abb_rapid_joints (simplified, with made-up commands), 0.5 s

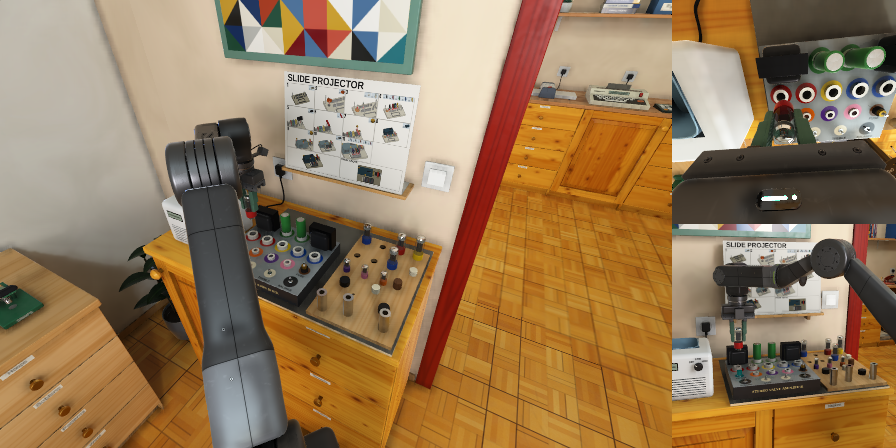R joints 3 60 32 0 88 47, 765 -100 178, 0 0 -100, -76 -65 0, 28. Torso joints 480. Base. Camera -85 -33 689, 75 -31 -58, -38 -92 0
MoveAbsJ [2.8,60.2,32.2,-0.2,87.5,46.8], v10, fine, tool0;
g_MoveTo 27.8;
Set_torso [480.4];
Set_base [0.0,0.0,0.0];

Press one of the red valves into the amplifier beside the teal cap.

MoveAbsJ [2.4,61.7,33.6,-0.1,84.5,47.3], v60, fine, tool0;
g_MoveTo 0.3;
